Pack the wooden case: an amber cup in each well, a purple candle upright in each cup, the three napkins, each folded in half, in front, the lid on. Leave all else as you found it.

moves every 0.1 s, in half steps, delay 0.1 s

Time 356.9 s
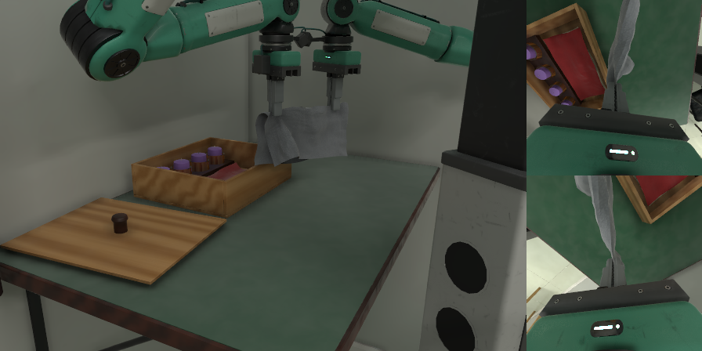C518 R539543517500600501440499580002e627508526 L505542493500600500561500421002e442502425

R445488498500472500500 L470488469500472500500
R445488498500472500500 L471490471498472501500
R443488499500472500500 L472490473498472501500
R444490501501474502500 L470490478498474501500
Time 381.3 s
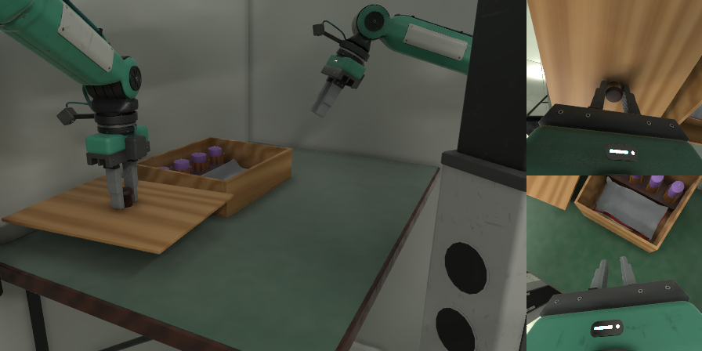C518 R531544505451587490479500598024e648518503 L442570442500600500534500594029e431470361

L530444496500492500500
L530456503500488500500
L527468514500484500500
L528478523500480500500
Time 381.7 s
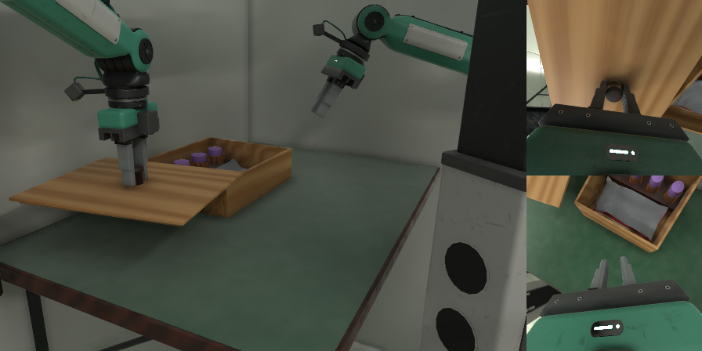C518 R531544505451587490479500598024e648518503 L447561443500600500525500597029e429466361

L530486531500476500500
L530492533500474500500
L531496535500472500500
L528496534500472500500
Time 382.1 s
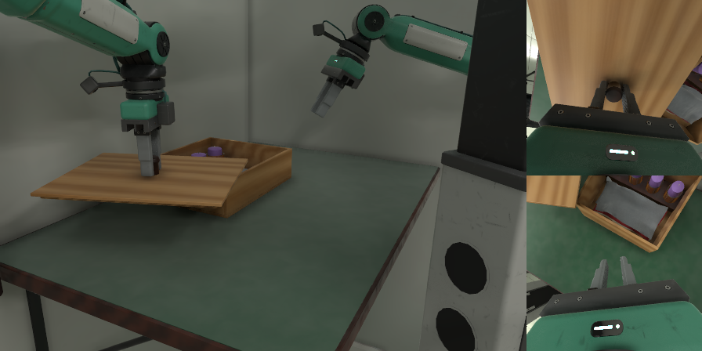C518 R531544505451587490479500598024e648518503 L453560450500600500506500600029e434477363

L529494536500474500500
L529494536500474500500
L530494533500474500500
L529494536500472500500
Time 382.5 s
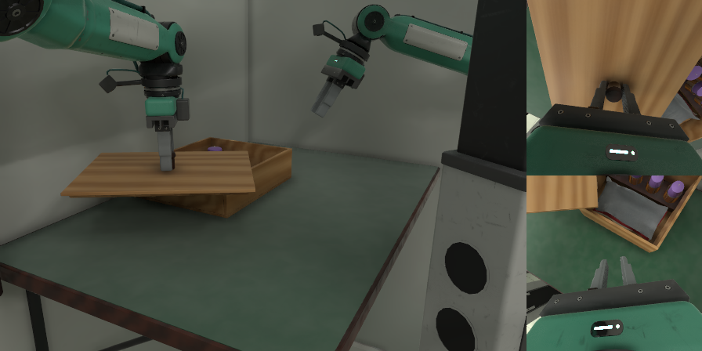C518 R531544505451587490479500598024e648519503 L459559457501600500485501599029e440489368

L528494539501472502500
L528496542503472501500
L524496547502474499500
L521494550500474500500
